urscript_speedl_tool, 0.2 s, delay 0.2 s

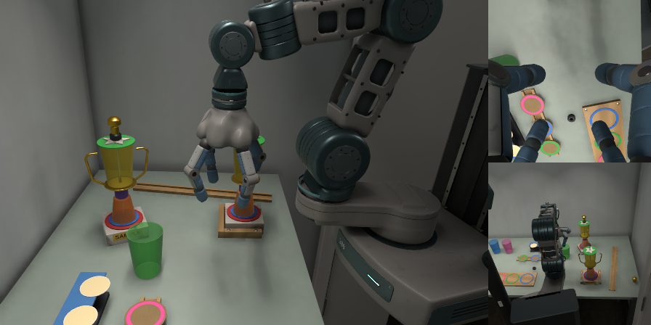R -17 324 599, 1 100 1, 57 0 -82, 84, tips 0 -50 158, 51 0 158, 0 54 158, -51 0 158. Base. Camera 553, 2 41 91, 100 -5 0

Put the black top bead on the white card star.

speedl(in_tool([-0.134, 0.127, 0.149, 0.02, -0.02, -0.25]), a=5)
rq_move(179)
set_thumb([0.000, 0.033, 0.000])
set_index([-0.040, 0.000, 0.000])
set_middle([0.000, -0.041, 0.000])
set_ring([0.040, 0.000, 0.000])
set_base([0.000, 0.000, 0.00])
